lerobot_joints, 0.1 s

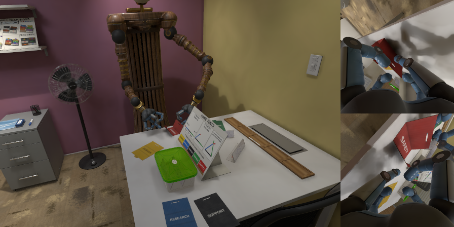R joints 7 -5 -10 97 35 -55 -22, 659 -71 55, 58 51 -64, 74 1 67, 15, tips 0 0 178, 34 0 132, 0 34 132, -34 0 132. L joints 52 57 -114 80 98 -37 -53, 666 109 42, 12 -63 -76, -31 71 -63, 15, tips 0 0 178, 35 0 132, 0 -34 132, -34 0 132. Torso joints 448. Base. Camera 2021 -381 814, -87 26 -42, 31 95 -5
{"right_j1.pos": 7.2, "right_j2.pos": -5.4, "right_j3.pos": -9.7, "right_j4.pos": 97.1, "right_j5.pos": 35.5, "right_j6.pos": -54.6, "right_j7.pos": -21.6, "right_grip.pos": 8, "right_thumb_x.pos": 0.0, "right_thumb_y.pos": -0.5, "right_thumb_z.pos": 178.3, "right_index_x.pos": 34.1, "right_index_y.pos": 0.2, "right_index_z.pos": 132.2, "right_middle_x.pos": -0.3, "right_middle_y.pos": 34.1, "right_middle_z.pos": 132.0, "right_ring_x.pos": -34.3, "right_ring_y.pos": 0.2, "right_ring_z.pos": 132.0, "left_j1.pos": 51.7, "left_j2.pos": 57.4, "left_j3.pos": -114.2, "left_j4.pos": 79.7, "left_j5.pos": 98.2, "left_j6.pos": -36.8, "left_j7.pos": -53.2, "left_grip.pos": 7, "left_thumb_x.pos": 0.0, "left_thumb_y.pos": -0.1, "left_thumb_z.pos": 178.3, "left_index_x.pos": 34.6, "left_index_y.pos": -0.3, "left_index_z.pos": 131.9, "left_middle_x.pos": 0.1, "left_middle_y.pos": -34.2, "left_middle_z.pos": 132.2, "left_ring_x.pos": -33.9, "left_ring_y.pos": -0.2, "left_ring_z.pos": 132.2, "t1.pos": 447.8, "forward.pos": 0.0, "left.pos": 0.0, "turn_left.pos": 0.0}

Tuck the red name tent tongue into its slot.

{"right_j1.pos": 7.3, "right_j2.pos": -1.9, "right_j3.pos": -9.5, "right_j4.pos": 93.3, "right_j5.pos": 38.2, "right_j6.pos": -55.2, "right_j7.pos": -23.6, "right_grip.pos": 8, "right_thumb_x.pos": 0.0, "right_thumb_y.pos": -0.5, "right_thumb_z.pos": 178.3, "right_index_x.pos": 34.3, "right_index_y.pos": 0.3, "right_index_z.pos": 132.8, "right_middle_x.pos": -0.3, "right_middle_y.pos": 34.2, "right_middle_z.pos": 132.0, "right_ring_x.pos": -34.4, "right_ring_y.pos": 0.3, "right_ring_z.pos": 132.1, "left_j1.pos": 50.9, "left_j2.pos": 58.8, "left_j3.pos": -115.8, "left_j4.pos": 80.2, "left_j5.pos": 98.1, "left_j6.pos": -34.4, "left_j7.pos": -47.0, "left_grip.pos": 8, "left_thumb_x.pos": 0.0, "left_thumb_y.pos": 0.0, "left_thumb_z.pos": 178.3, "left_index_x.pos": 34.6, "left_index_y.pos": -0.4, "left_index_z.pos": 131.8, "left_middle_x.pos": 0.1, "left_middle_y.pos": -34.3, "left_middle_z.pos": 132.1, "left_ring_x.pos": -34.0, "left_ring_y.pos": -0.3, "left_ring_z.pos": 132.1, "t1.pos": 448.2, "forward.pos": 0.0, "left.pos": 0.0, "turn_left.pos": 0.0}
